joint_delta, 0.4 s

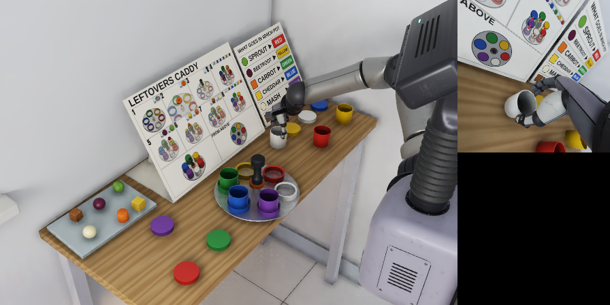R joints 130 58 17 83 -105 -39 76, 544 -456 58, 0 0 -100, 74 -67 0, 55, tips 13 7 105, 20 74 105, 6 74 105, -8 34 55. Torso joints 745. Base. Camera -5 694 950, 42 -67 -61, -85 -53 0

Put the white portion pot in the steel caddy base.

R474493500493487519523503t500497500i500501500m500501500r500500501 B500500500
